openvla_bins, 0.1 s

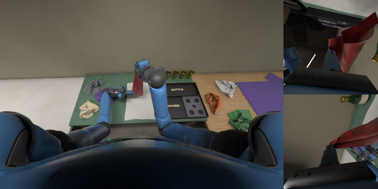R -29 -177 565, -41 -51 75, 18 76 62, 2. L -68 -15 792, 100 -1 5, -3 -87 50, 2. Base. Head 0 60. Camera 915, 0 -50 -87

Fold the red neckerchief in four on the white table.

128 128 128 128 128 127 0 128 128 127 131 125 129 0 128 128 128 128 128
